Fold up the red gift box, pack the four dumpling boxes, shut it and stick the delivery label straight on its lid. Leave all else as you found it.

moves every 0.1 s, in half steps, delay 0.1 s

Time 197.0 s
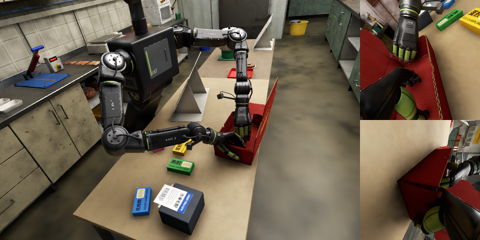C534 R540658405561564453550514585015t514531624i520562625m504560625r487558621l472557609e430606385 L551662443501600498521502598073t509496623i520411625m504405625r488408622l472407608e565573529

hold
Rt501505500i501499499m500496500r500499500l500502500
R500500497
Rt501505500m500499500
R499502498t501506498i500494499m500499499r500497500l500498500
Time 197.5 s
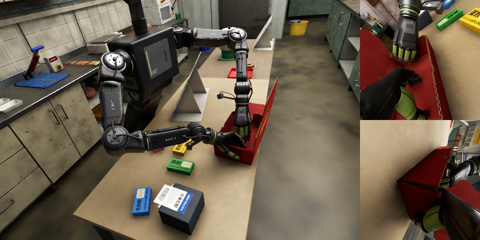C534 R540658405562564454550514585010t515535624i521562625m504559626r487557621l472558609e430606385 L551662443501600498520502598072t509496624i520411625m504405625r488408622l472407608e565573529

R500506500t502516494i499489497m500496498
R500512500t503524490i499484495m500493497
R498516501t503522490i499488495
R498520501t503522491i499489496r500498500l500499500
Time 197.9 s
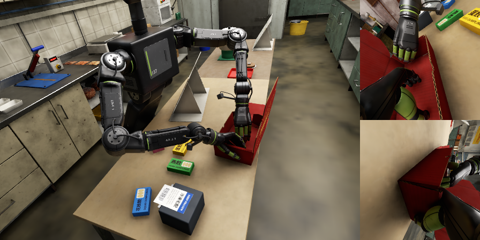C534 R540658405561564453550514585004t515537623i521557625m504556624r487555622l472556609e430606386 L551662443501600498520502598072t509496624i520411625m504405625r488408622l472407608e565573529

R498524501t503521492i499490497
R498528501t503520492i500490497r501497499
R497532500r501496499
R497534500t503518493i500492497m501498499
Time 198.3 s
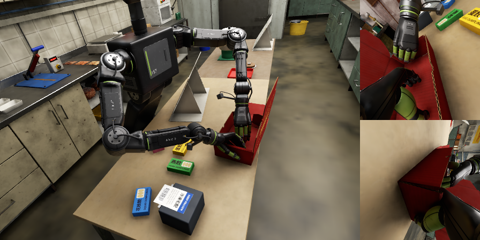C534 R540659405561564453551514585004t514537624i520556625m504555624r487554622l472556609e431606386 L551662443501600498520502598072t508495624i520411625m503405625r488408622l472407608e565573529

Rt503516494i500493497r500498499
R499532498499498498500t503515495i500494498m500499500
hold
hold
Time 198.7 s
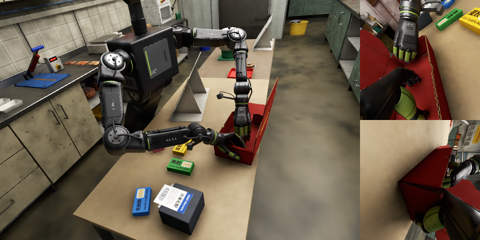C534 R540659406561565454551513585005t513535624i521555624m504555624r488553621l472555609e431606386 L551662443502600498520501598072t508495624i520411625m503405625r488408622l472407608e565573529

R498530497
Rt503515495i499495498
Rt503514496
R498534497i500496499
R498538497
R498540497
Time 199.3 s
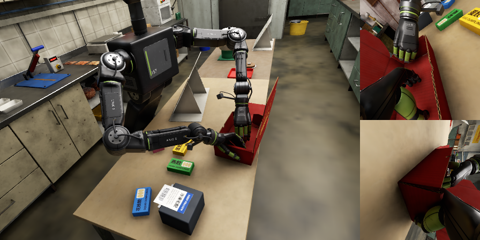C534 R540659406560565454551513585005t513534624i520555624m504555624r488552621l472555609e431606386 L551662444502600498520501598072t508495624i520410625m503405625r488408622l472407608e565573529

R496540495
R496542495t504514496
R496544495t504513496i500497498m500501500
hold
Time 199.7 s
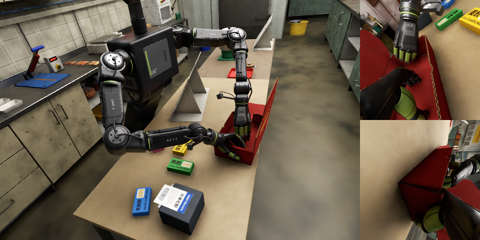C534 R540660406560566454551513585006t512534624i521555625m504555624r488552621l472555609e432606386 L551662444502600498520501598072t508495624i520410625m503404625r488408622l472407608e565573529

Rt504512496i500498499
Rt504515496i499497499
Rt504518494i499495498m500499499
Rt505519494i499494498m500498500
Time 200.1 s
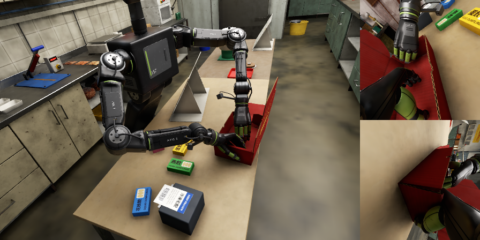C534 R540660406559566454551513585007t512534624i521555624m504555624r488552621l472555609e432606386 L551662444502600498520501598072t508495624i520410625m503404625r488408622l472407608e565573529

hold
hold
R496544495t505518494i500495498
R496548495t505517494i500496498
R496550495t504516495i500496499m500500499
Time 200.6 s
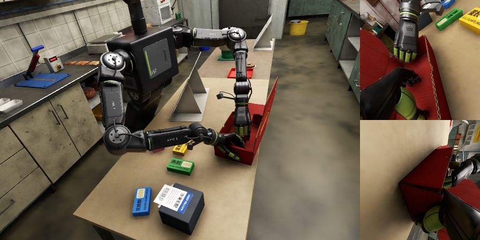C534 R540660406559566454551513585005t512534624i520554624m504554624r488552621l472555609e432606386 L551662444502600498520501598072t508495624i520410625m503404625r488408622l472407608e565573529

R496552495t504515496i500497499m500501500
hold
hold
hold
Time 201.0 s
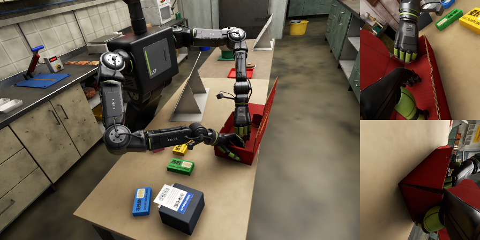C534 R540660406559567455551513585006t511533624i520554624m504555624r488552621l472555609e432606386 L551662444502600498520501598072t508495624i520410625m503404625r488408622l472407608e565573529

hold
Rt505515495
Rt505515496
Ri500498499
hold
R498548494t504512497
R498540494t501504499i500499500
R498532497t500499500i500501500m500501500r500501500l500501500
R498522497t500497500i500503500m500504500r500504500l500504500
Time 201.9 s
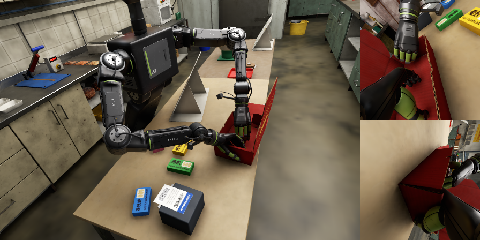C534 R540661406558568455550513585007t511533624i520554624m504555624r488552621l472555609e433605385 L551662444502600498520501598072t508495624i520410625m503404625r488408622l472407608e565573529

R498514497t500495500i500505500m500506500r500506500l500506500 L494526512
R499504498t502485499i500518501m500513500r500519501l499518500 L494514512
R500498500t504484499i500517501m500515501l500517500 L494496512
R498498501t505486499m500513501 L493462510
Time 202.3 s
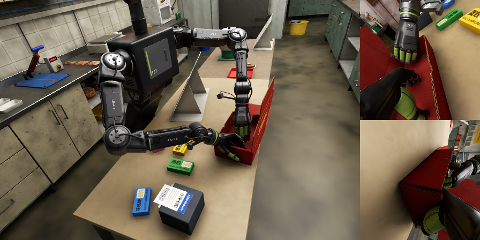C534 R540660406559567455550514586021t511526624i520561624m504562624r488560621l472563609e432606385 L551661444501600499520501598074t510495624i521410625m503404625r488408622l472407608e565573530

R497498502t504492499i501505500r500508500l501507500 L498426507t501501500m501507500
R496492501t502499500 L503408510500498500500i500499500e506442528
R496480501t500504501l500502500 L509416518500496500500
R498456501t499506501 L514442522501484502500m500501500
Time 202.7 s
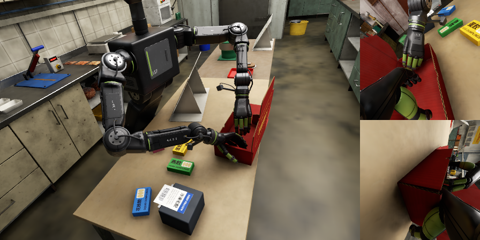C534 R540659406561564454550514585047t516512623i521574625m504574625r488575622l472577610e430606386 L551649446500600499520501598073t514497624i521410625m504408625r488409622l472407608e566565534

R500434503 L514470522501470502500
R500424503 L517486525501464502500
R500426503501500502500 L521490527498464501500
R503452510510506510500 L523492530498464501500
